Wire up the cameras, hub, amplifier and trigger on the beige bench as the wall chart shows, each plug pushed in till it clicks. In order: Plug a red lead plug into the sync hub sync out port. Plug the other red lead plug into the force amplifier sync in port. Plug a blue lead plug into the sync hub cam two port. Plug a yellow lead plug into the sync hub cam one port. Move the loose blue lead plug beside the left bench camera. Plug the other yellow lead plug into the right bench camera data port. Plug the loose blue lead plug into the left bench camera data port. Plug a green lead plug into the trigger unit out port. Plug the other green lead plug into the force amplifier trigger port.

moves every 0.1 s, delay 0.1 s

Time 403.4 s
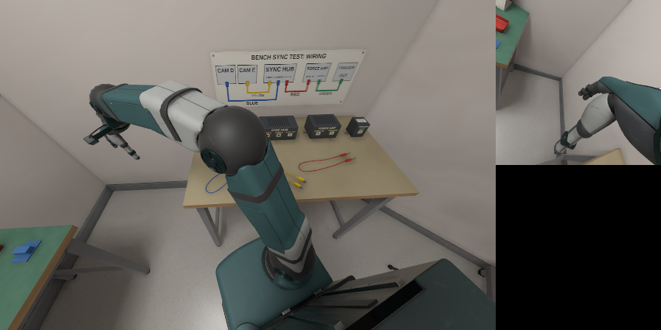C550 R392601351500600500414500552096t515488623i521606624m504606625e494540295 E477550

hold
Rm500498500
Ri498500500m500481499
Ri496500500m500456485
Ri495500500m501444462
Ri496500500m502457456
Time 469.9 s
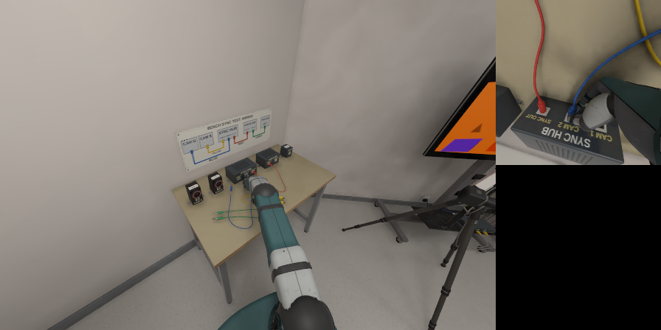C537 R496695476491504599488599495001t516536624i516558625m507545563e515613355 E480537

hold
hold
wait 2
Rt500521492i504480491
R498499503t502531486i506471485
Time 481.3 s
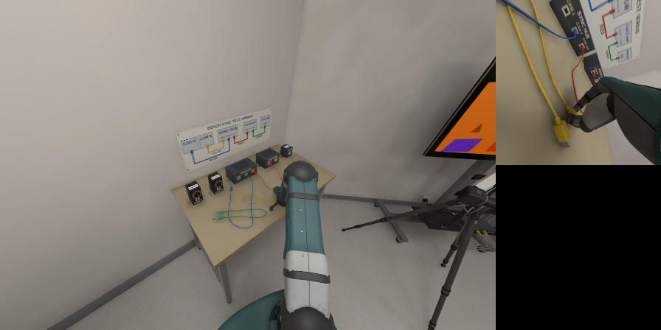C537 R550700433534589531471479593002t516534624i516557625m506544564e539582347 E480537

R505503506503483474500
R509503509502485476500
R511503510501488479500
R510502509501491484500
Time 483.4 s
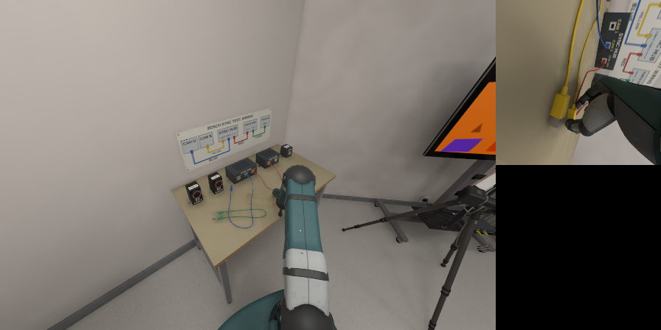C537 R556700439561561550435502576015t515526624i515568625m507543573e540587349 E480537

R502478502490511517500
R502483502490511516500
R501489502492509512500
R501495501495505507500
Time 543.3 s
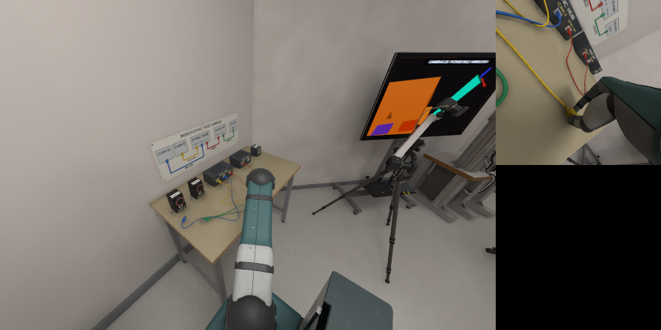C534 R520701456526592529479476595001t514534624i516557626m507544567e510590359 E447534

R501502503502493490500m500500497
R502503506504488483500
R502504509505485478500
R504504513507484475500m500501498
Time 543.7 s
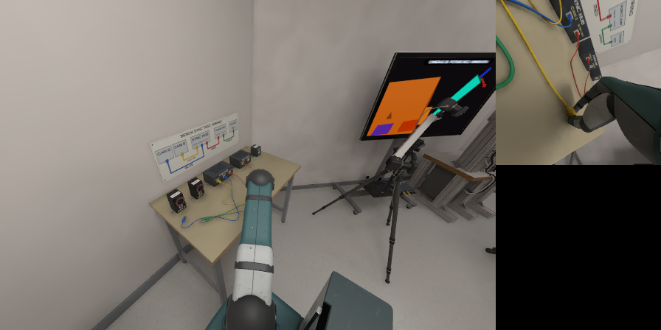C534 R521702458537585536464477591001t514534624i516556626m507544564e510592360 E447534

R506505516508485473500
R507505517508486473500
R507504517507488475500
R508502519502492483500
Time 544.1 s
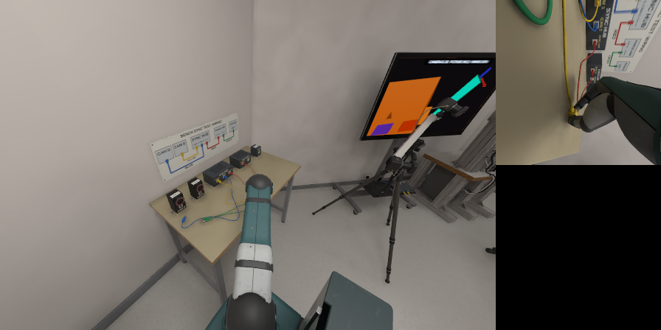C534 R523702465554566552442485580002t514534624i516556625m507545563e509599362 E447534

R509500521496496491500
R510499521492499496500t502509498i501491497
R508499518492499498500t502508498i501493498
R504500510495500499500t501503499i501498499
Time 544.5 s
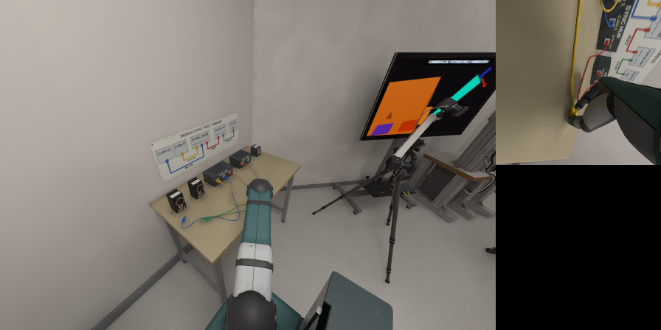C534 R528702474561559553434499575002t514533624i516556625m507545563e510606363 E447534

R501500504t500499500i500501500
Rt500497500i500503500
R500500500500500500500t500495500i499505500
Rt501491500i499512500m500499505
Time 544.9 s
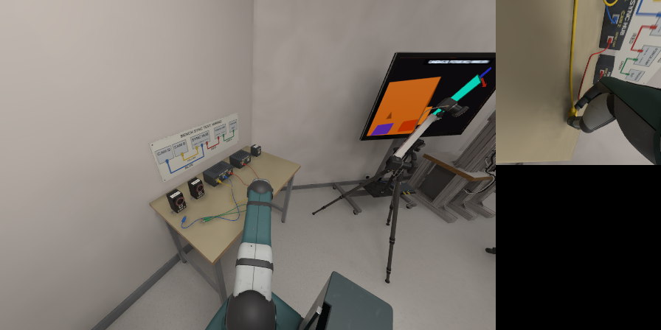C534 R528702475561560552434502575005t514531624i516558626m507545563e510608363 E447534

Rt501494500i499509500m500499504
Rt501498500m500499508
Rm500500505
Rm500500504
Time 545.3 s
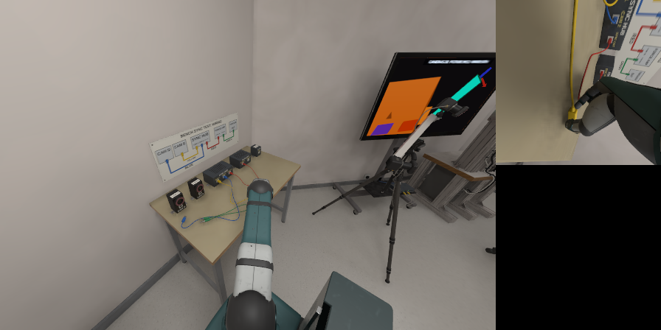C534 R528702475561560552434502575016t515525624i515568626m507543569e510607363 E447534

Rm500500502
Rm500500502
Rm500500502
Rm499500502
Rm499500502
hold
Rm500500501
R500498500
R500489500499501501500
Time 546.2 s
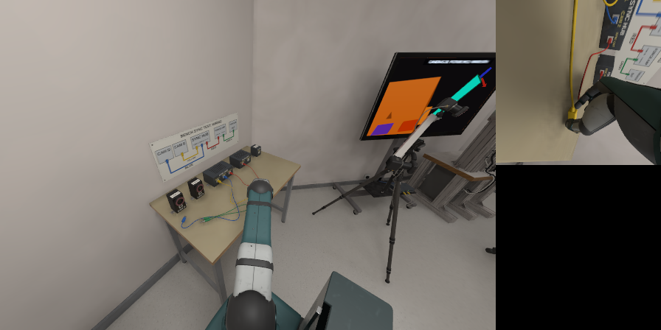C534 R528702475561560552434502575015t515526624i515568626m506543574e510607363 E447534

R500479501498502504500
R501475502493507511500
R501478502489511517500
R502483502490511516500
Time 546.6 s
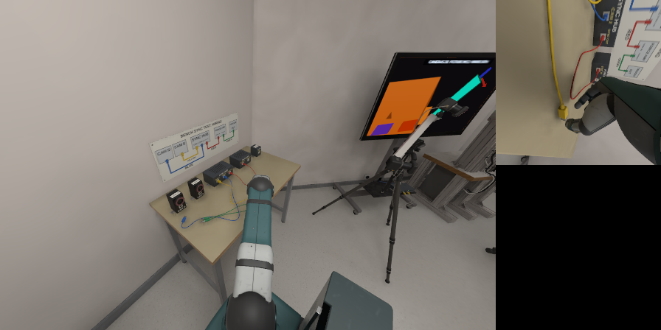C534 R528696476558567547437500578015t515526624i515568626m506543574e511602362 E447534

R501489502492509512500
hold
R500499500498502502500
hold
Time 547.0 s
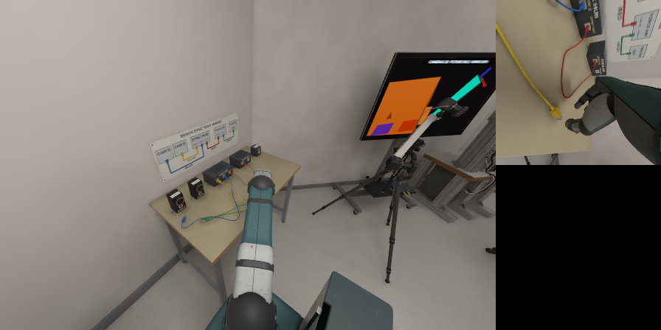C534 R528691476550581531447500585015t515526624i515568626m506543574e511600362 E447534

hold
hold
R500504499506500499500
R500508498512499497500
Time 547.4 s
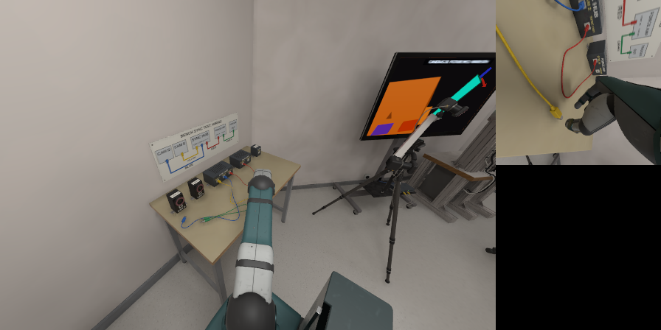C534 R528691476550581530448500585015t515526624i515568626m506543574e511600362 E447534

R501512496517499496500
R501515496519499495500
R501516496517499496500
R500516497513499497500
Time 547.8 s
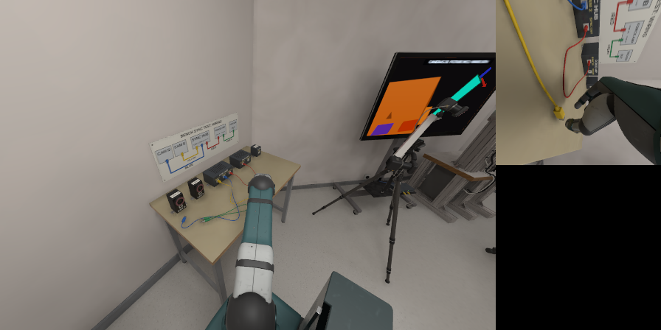C534 R529695475553570547446484583015t515526624i515568626m506543574e511601362 E447534

R500515498507500498500
R500513499503500499500t500505500i500494500
R500508500
Rt500505500i500494500
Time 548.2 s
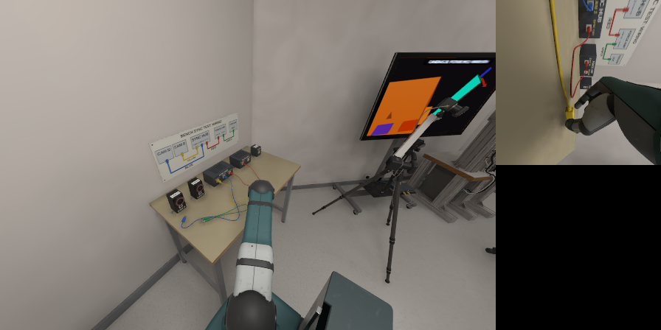C534 R529701475555563556445476580014t515527624i515568626m506543574e512608363 E447534

Rt500504500i500494500
R500501500t501504500i501494500
Rt501504500i501494500
Rt501504500i501493500
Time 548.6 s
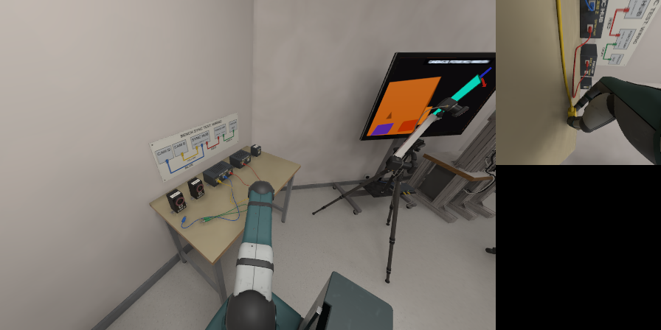C534 R529702475555562556445476580005t514532624i515561626m506543574e512608363 E447534

Rt501502499i501496498
Rt501506498i501492497m500500498
Rt501508497i501492496m500500497
Rt501505498i500495498
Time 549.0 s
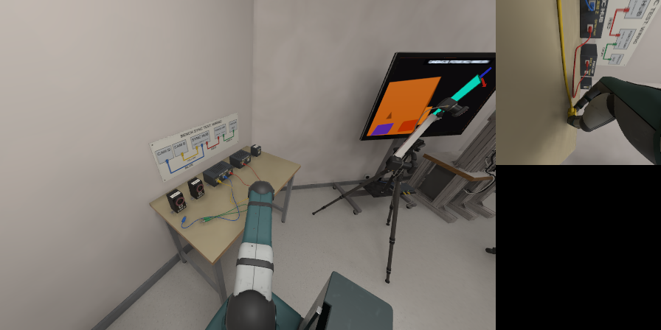C534 R529702475555562556445476580002t514533624i516557626m506543574e512608363 E447534

Rm500500497
Rt501504499m500500497
Rm500500497
hold
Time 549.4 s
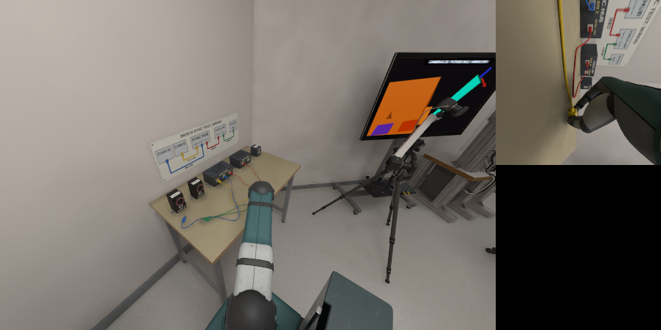C534 R529702475555562556445476580002t514533624i516557625m506544570e512609363 E447534

R500498500i501496499m500500497
R499489500m500500498
R497480499500499498500i500497499
R486475494498495492500t501504499
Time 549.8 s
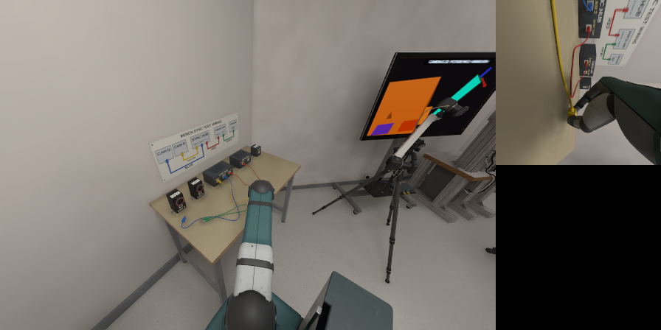C534 R529701474555562556445476580002t515533624i516557625m506544567e511607363 E447534

R473476490496490486500m500500501
R462478486494486481500
R456481483494483477500i501495499
R454482482495482476500t500506499m500500499
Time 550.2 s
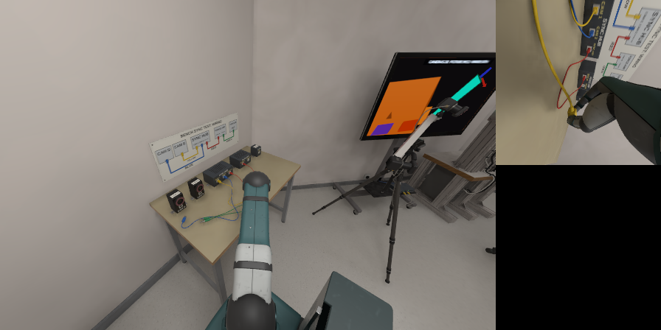C534 R517689470558553562430494571002t515533624i516558625m506544568e507595361 E447534

R454483482495481476500i501494498
R453484482495480475500t500507498i501493497m500501498
R453487481496479475500t500508498m500501497
R452491481497479475500i501493498
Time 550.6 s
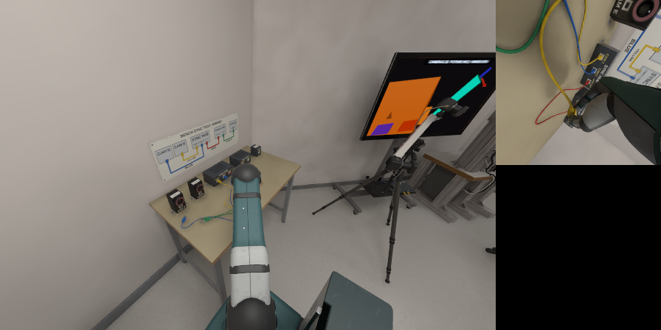C534 R497682463555536575417526548002t515533624i516557625m506544566e498584356 E447534

R453494481498478475500m500500497
R452498481499478475500m500500498
R452503481499477475500
R453508481500477475500
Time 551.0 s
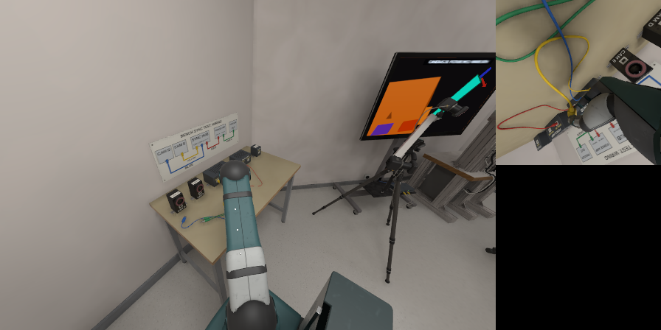C534 R480679456542522588419553525002t515534624i516557626m506545563e489578352 E447534

R454511481500477476500
R454515481501477476500
R455517482502477477500
R456520483503477478500
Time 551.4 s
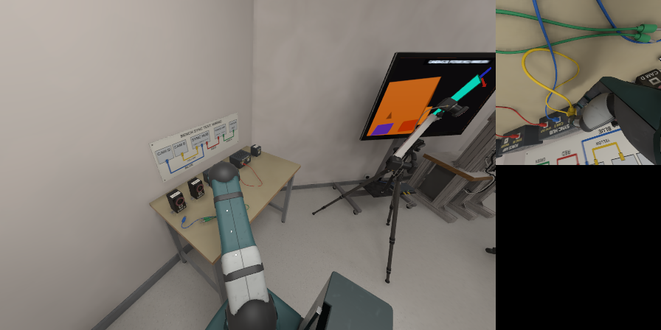C534 R460683448516511598439579501002t515534624i516557626m506545563e480579350 E447534

R457520483503477479500
R457520484503477479500
R460518485503479481500
R469514488503483485500
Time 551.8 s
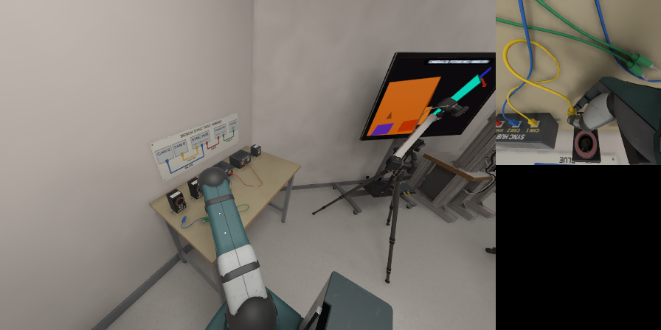C534 R439692440482506598472595489002t515534624i516557626m506545563e472584350 E447534

R478509492502488490500
R488504495501494495500
R495502498t501505498i501495498m500500501
Rt501503499i501497499m500500502
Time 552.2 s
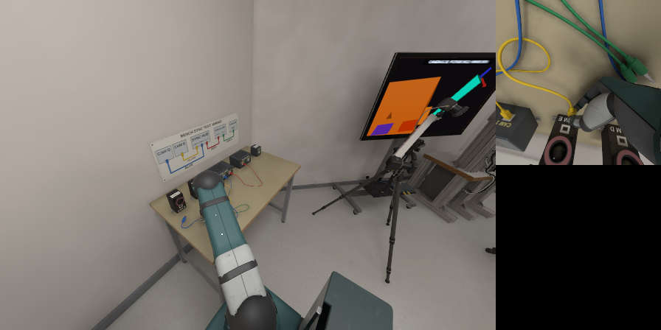C534 R431696437468506595486598489002t515534624i516557626m506545563e468587350 E447534

R500500500500500500500m500499503
Rm500499503
Rm500499503
hold
